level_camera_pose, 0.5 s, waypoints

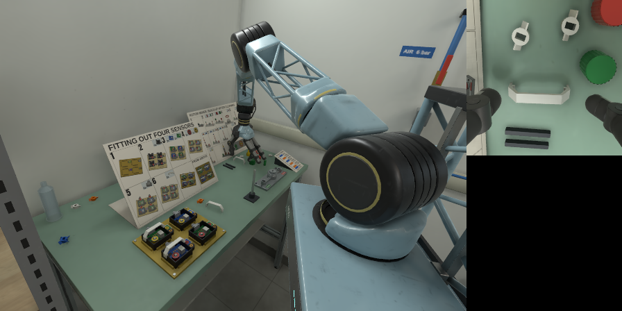R 85 536 1134, 1 100 -2, 84 -2 -54, 88, tips 0 -57 176, 30 125 157, 0 54 178, -30 125 157. Base. Camera 584, 3 43 90, 100 -8 0
R521634533501600498584498446088t500500500i500500500m500500500r500500500 B500500500

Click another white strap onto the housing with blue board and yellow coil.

R521640534t500499499
